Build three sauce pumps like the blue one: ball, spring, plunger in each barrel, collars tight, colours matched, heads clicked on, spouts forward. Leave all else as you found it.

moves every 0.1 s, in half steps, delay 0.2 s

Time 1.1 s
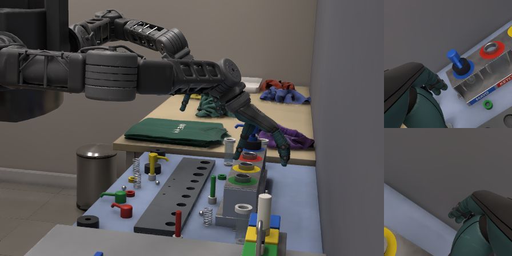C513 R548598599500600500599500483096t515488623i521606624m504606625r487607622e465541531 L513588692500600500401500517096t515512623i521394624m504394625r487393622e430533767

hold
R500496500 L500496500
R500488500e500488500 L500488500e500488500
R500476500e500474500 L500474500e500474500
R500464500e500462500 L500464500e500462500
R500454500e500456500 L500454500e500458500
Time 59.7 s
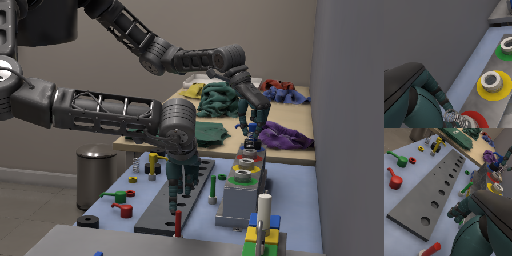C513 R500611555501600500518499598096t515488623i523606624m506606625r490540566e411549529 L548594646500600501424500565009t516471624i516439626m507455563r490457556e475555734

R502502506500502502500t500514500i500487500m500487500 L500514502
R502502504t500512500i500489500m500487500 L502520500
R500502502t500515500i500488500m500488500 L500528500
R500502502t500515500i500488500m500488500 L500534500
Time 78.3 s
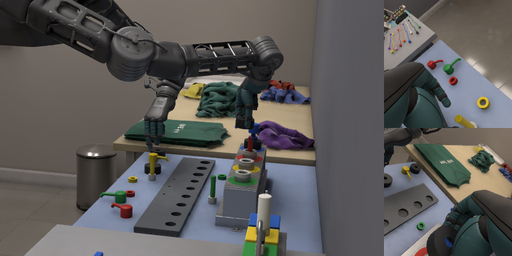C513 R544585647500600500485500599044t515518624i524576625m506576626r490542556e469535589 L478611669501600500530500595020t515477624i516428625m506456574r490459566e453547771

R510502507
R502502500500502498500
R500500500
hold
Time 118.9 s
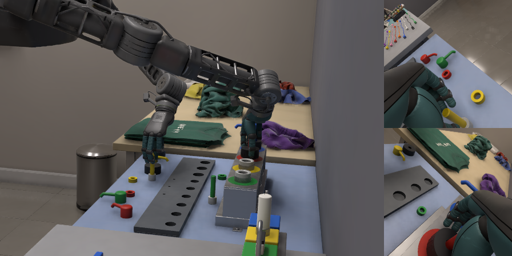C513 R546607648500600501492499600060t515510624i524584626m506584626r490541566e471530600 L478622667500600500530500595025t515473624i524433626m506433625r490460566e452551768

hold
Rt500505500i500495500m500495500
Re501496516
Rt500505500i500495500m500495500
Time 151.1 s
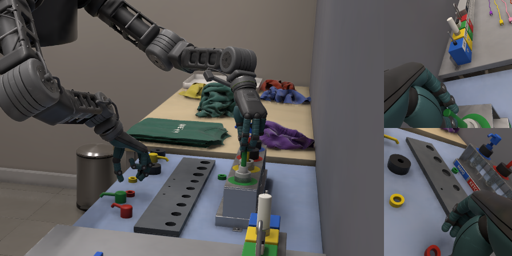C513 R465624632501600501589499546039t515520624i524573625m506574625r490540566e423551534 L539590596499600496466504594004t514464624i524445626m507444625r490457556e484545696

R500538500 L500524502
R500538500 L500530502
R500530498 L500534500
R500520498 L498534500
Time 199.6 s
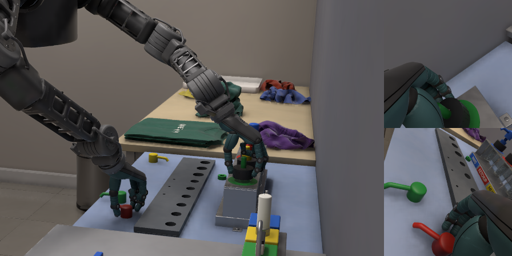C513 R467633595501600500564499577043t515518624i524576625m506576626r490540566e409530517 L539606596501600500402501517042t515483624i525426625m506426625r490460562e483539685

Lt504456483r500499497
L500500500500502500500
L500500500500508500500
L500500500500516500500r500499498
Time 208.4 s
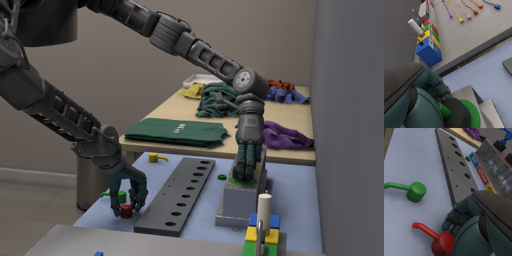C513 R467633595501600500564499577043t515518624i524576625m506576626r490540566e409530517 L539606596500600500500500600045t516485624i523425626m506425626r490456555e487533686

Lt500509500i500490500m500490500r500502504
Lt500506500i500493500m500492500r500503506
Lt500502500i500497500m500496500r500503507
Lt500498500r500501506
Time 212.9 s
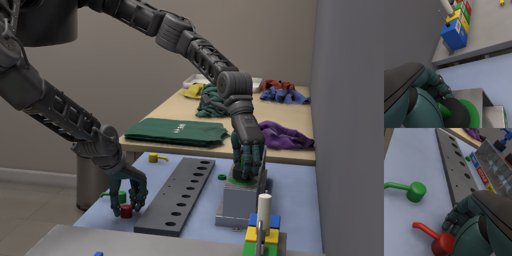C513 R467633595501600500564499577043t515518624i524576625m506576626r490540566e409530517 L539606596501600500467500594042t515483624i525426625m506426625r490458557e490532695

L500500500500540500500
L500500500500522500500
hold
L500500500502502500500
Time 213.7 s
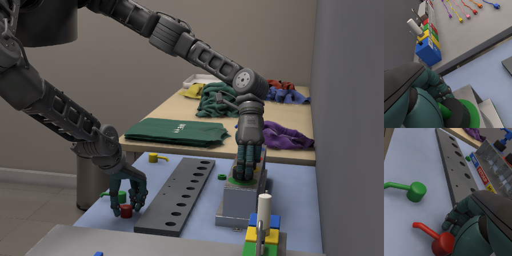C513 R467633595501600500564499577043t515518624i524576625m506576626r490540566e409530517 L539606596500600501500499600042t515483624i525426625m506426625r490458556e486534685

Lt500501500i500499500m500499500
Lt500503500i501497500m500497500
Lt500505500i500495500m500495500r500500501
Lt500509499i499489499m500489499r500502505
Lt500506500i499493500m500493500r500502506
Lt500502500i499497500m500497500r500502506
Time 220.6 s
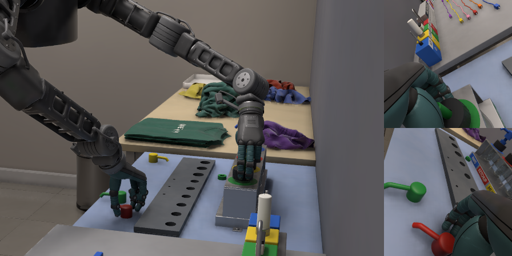C513 R467633595501600500564499577043t515518624i524576625m506576626r490540566e409530517 L539606596500600500500500600046t515485625i524424625m506425625r490457556e486534685

Lt500505500i499494500m500494500r500503506
Lt500500501i499499500r500502507
Lr500501505
Lt500498500
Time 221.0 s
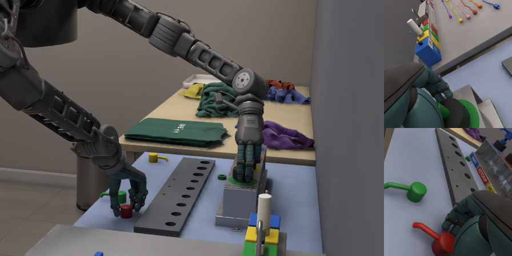C513 R467633595501600500564499577043t515518624i524576625m506576626r490540566e409530517 L539606596500600500500500600063t515493624i524415625m506415625r490459560e486534686

Lr500500502
L500500500500498500500
L500500500500494500500
L500500502500486500500
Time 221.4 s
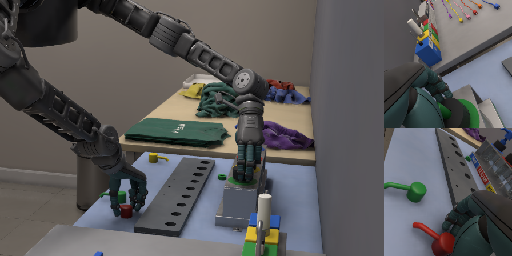C513 R467633595501600500564499577043t515518624i524576625m506576626r490540566e409530517 L539606596500600500500500600060t515491624i524416625m506416625r490460566e486534686

L500500502500474500500
L502500500500458500500e518488535
L500502500500446500500e516488535
L498500500500442500500e506504529
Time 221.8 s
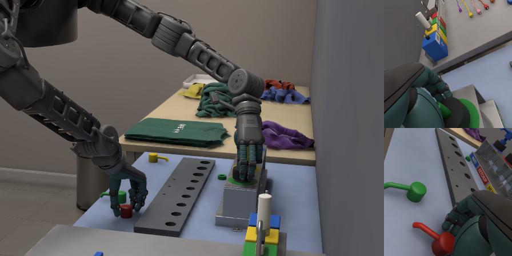C513 R467633595501600500564499577043t515518624i524576625m506576626r490540566e409530517 L539606596500600500485500599060t515491624i524416625m506416625r490460566e488534690

L498500498498440500500e495524520
L500500498498436500500e487532507
L502500500500428500500
L502498500500422500500
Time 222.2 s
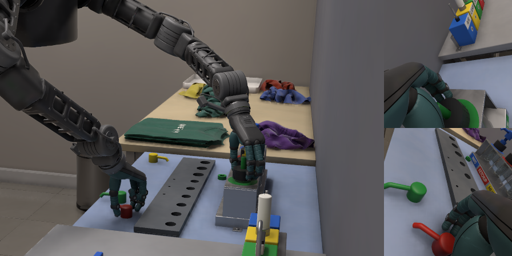C513 R467633595501600500564499577043t515518624i524576625m506576626r490540566e409530517 L539606596500600500440500580060t515491624i524416625m506416625r490460566e488537696

L502498500500420500500e487506463
L500500498500424498500
L500500500500440498500
L500500500500458500500
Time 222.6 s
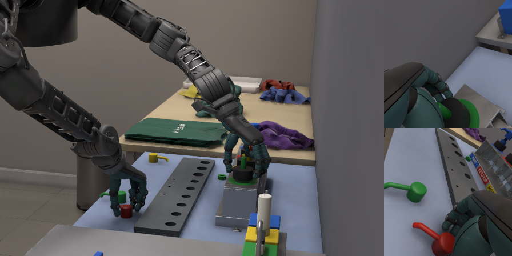C513 R467633595501600500564499577043t515518624i524576625m506576626r490540566e409530517 L539606596500600500409500542060t515491624i524416625m506416625r490460566e486539692

L502500502500478500500
L500500500e501492492
hold
hold
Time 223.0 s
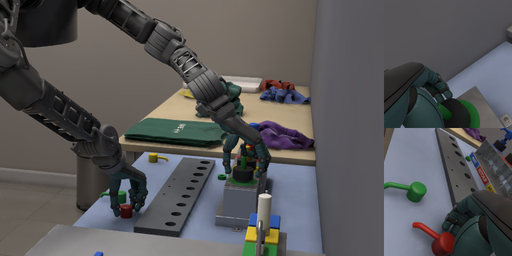C513 R467633595501600500564499577043t515518624i524576625m506576626r490540566e409530517 L539606596501600500401501517060t515491624i524416625m506416625r490460566e483539685

Lt500495500i500505500m500505500
hold
Lt500495500i500505500m500505500
Lt500496500i500505500m500505500
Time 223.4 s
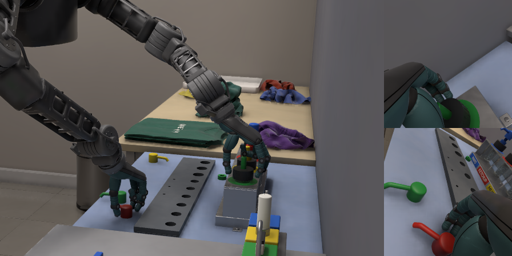C513 R467633595501600500564499577043t515518624i524576625m506576626r490540566e409530517 L539606596501600500401501517054t515488624i524419625m506418625r490460566e484538685

Lt500496500i500505500m500505500
Lt500501500i500505500m500505500
Lt500497500i500502500m500501500
Lt501479496i499509498m500509497r500500498
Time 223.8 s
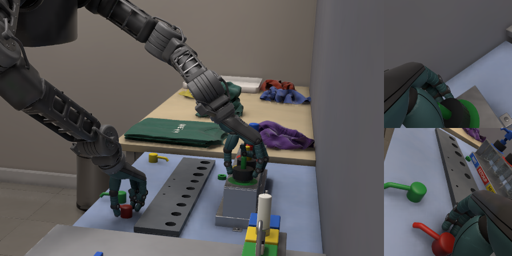C513 R467633595501600500564499577043t515518624i524576625m506576626r490540566e409530517 L539606596501600500401501517046t515486625i524424626m506424626r490460566e484538685

Lt503462489i498517496m500516494r500500497
Lt504455484i498522494m500520492r500500497
Lt504457484r500500497
Lt504456483i497524493m499522492r500500497
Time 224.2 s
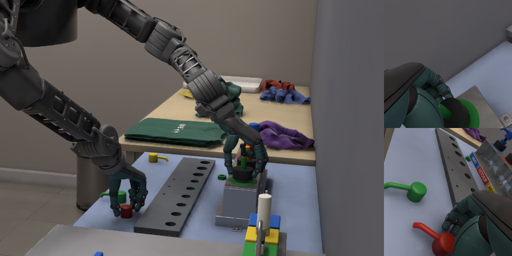C513 R467633595501600500564499577043t515518624i524576625m506576626r490540566e409530517 L539606596501600500401501517042t515483624i524425625m506425625r490460563e484538685

Lr500500497
Lr500499497
L502500500500502500500
L502500500500506500500t505456483r500499498
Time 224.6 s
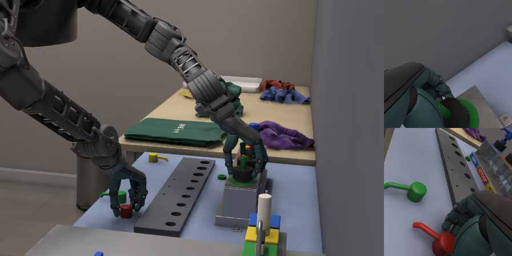C513 R467633595501600500564499577043t515518624i524576625m506576626r490540566e409530517 L539606596501600500401501517042t515482624i524425625m505425625r490460560e484538685

L502500500500510500500
L502500500500520500500r500499498
L502500500500534500500
L500500500500552500500
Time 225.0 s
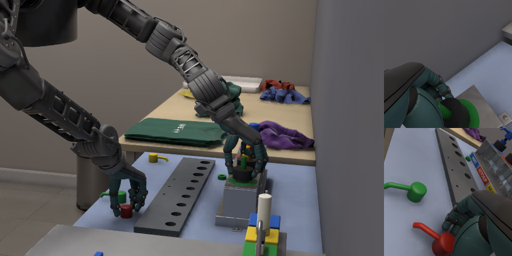C513 R467633595501600500564499577043t515518624i524576625m506576626r490540566e409530517 L539606596500600500403500525042t516482624i524425625m505426625r490458557e484538687

L500500500500566500500
L500502500500572500500
L500502500500574500500e516484523
L500502500500572500500e515474509
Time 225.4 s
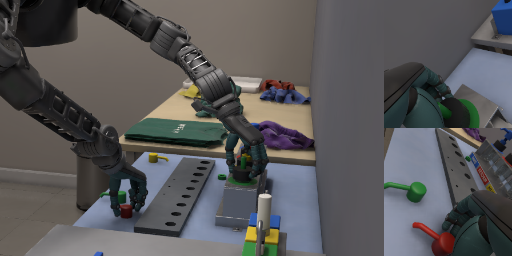C513 R467633595501600500564499577043t515518624i524576625m506576626r490540566e409530517 L539606596500600501419500559042t516482624i524425625m505426625r490458556e487538693

L500502500500568500500e512470497
L500502500500564500500e505480486
L500500500500560500500t502456483r500499499
L500500500500556500500
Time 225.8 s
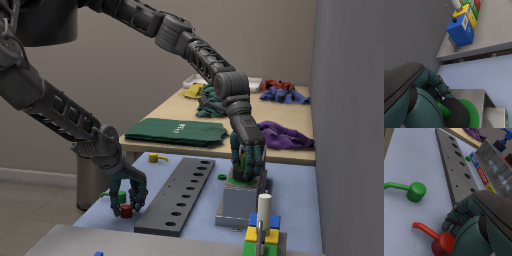C513 R467633595501600500564499577043t515518624i524576625m506576626r490540566e409530517 L539606596500600501459500591042t517482624i524425625m505426625r490458556e490533695

L500500500500548500500
L500500500500536500500
L500500500500518500500
L500500500500506500500
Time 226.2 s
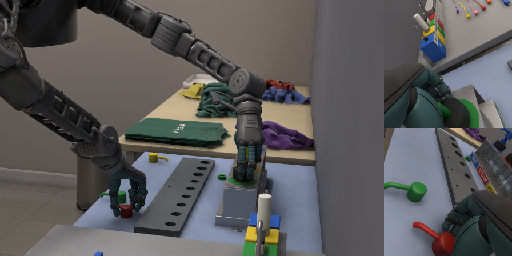C513 R467633595501600500564499577043t515518624i524576625m506576626r490540566e409530517 L539606596500600500495500600042t516482624i524425625m505426625r490457555e488534689

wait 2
Lt500472493i498515497m501513496
Lt500495500i500503500m500502500
Lt500502500i500498500m500498500
Lt500503500i500496500m499497500
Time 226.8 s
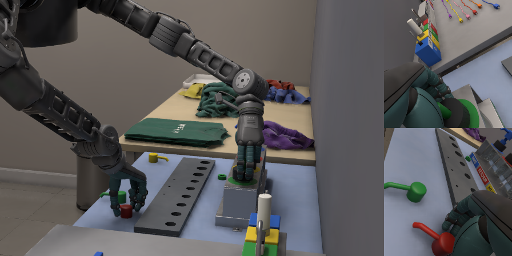C513 R467633595501600500564499577043t515518624i524576625m506576626r490540566e409530517 L539606596500600500500500600043t516483625i524425625m505425625r490457555e486534686

Lt500508499i500492500m500493500r500501502
Lt499509499i500490500m501490500r500501505
Lt499505500i500496500m501495500r500501505
Lt499500500r500501505
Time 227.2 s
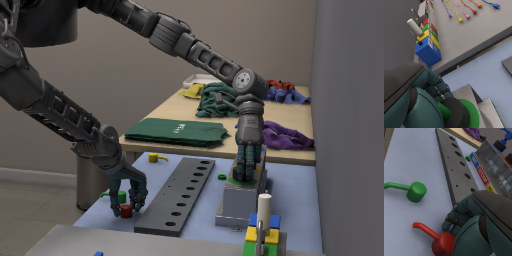C513 R467633595501600500564499577043t515518624i524576625m506576626r490540566e409530517 L539606596500600500500500600055t516489624i524418626m505420625r490458556e487534686

Lm501501500r500501505
Lt500498500r500501505
Lr500501503
L500500500500498500500
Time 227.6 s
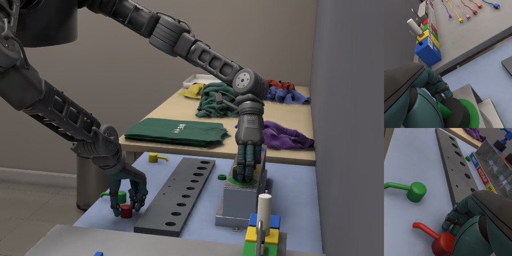C513 R467633595501600500564499577043t515518624i524576625m506576626r490540566e409530517 L539606596500600500500500600060t515491624i524416625m506416625r490459564e487534686

L500500500500492500500
L500500500500484500500
L500500500500474500500
L502500500500458500500e518488535
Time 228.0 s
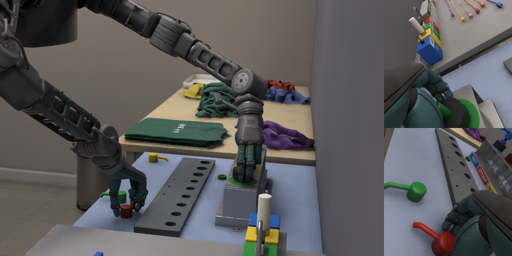C513 R467633595501600500564499577043t515518624i524576625m506576626r490540566e409530517 L539606596500600500496500600060t515491624i524416625m506416625r490460566e487534687

L500502500500446500500e513490537
L500500500500440500500e504506528
L498500500498438500500e495522520
L500498500498436500500
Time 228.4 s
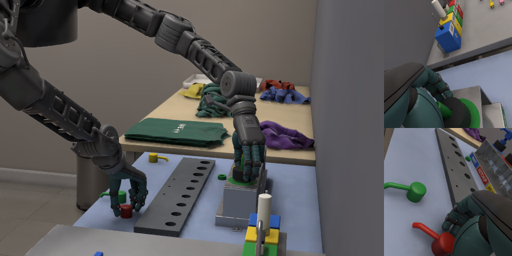C513 R467633595501600500564499577043t515518624i524576625m506576626r490540566e409530517 L539607596500600501459499591060t515491624i524416625m506416625r490460566e490534694

L502500500500428500500
L502500498500422500500
L500500498500420500500
L498500500500426498500
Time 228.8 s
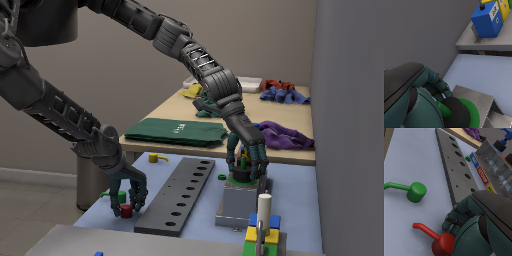C513 R467633595501600500564499577043t515518624i524576625m506576626r490540566e410530517 L539606596500600500424500565060t515491624i524416625m506416625r490460566e488536695

L500498500500440498500
L502500500500460500500
L500500500500482500500
hold
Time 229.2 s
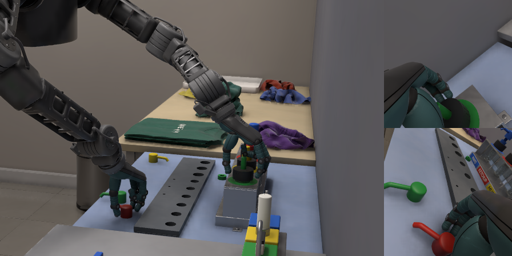C513 R467633595501600500564499577043t515518624i524576625m506576626r490540566e410530517 L539606596501600500402501522060t515491624i524416625m506416625r490460566e484539687

hold
hold
Lt500494500i500505500m500505500
hold
Lt500495500i500505500m500505500
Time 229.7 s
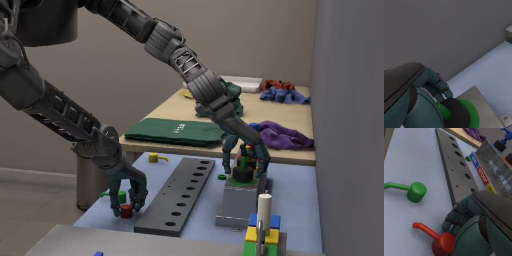C513 R467633595501600500564499577043t515518624i524576625m506576626r490540566e410530517 L539606596501600500402501518060t515491624i524416625m506416625r490460566e483539685

Lt500496500i500505500m500505500
Lt500501500i500505500m500505500
Li500505500m500505500
Lt501487499i499506499m500505499
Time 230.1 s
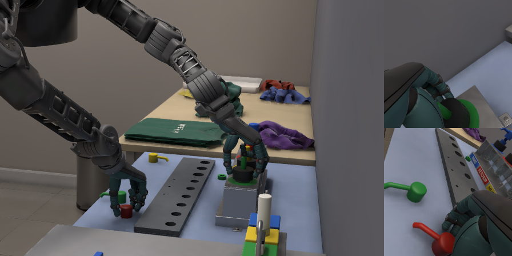C513 R467633595501600500564499577043t515518624i524576625m506576626r490540566e410530517 L539606596501600500402501518048t515485624i524423626m506423625r490460566e483539685

Lt502469493i498513497m499512496r500500497
L498502500t504455485i498520495m499519493
Lt504456484i498521494m499520492r500500497
Lt505455483i497524493m500523491r500500497
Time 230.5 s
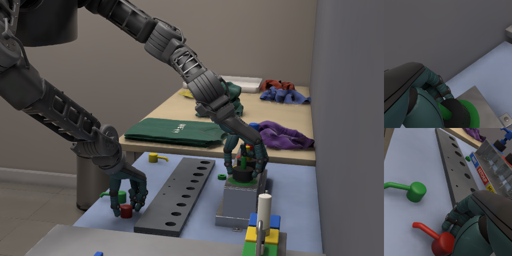C513 R467633595501600500564499577043t515518624i524576625m506576626r490540566e410530517 L539606596501600500402501518044t515484624i524425625m506425625r490460565e483539685

hold
Lr500500497
Lr500499497
hold
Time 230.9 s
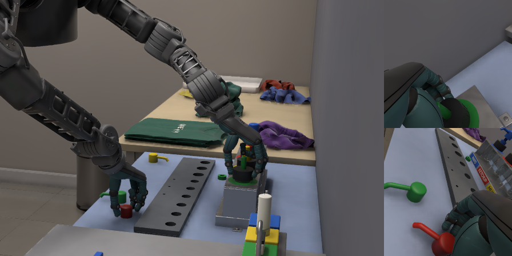C513 R467633595501600500564499577043t515518624i524576625m506576626r490540566e410530517 L539606596501600500402501518042t514483624i524425625m507425625r490460560e483539685

L502500500500504500500
L502500500500512500500t506455483r500499498
L500500500500522500500
L500500500500536500500
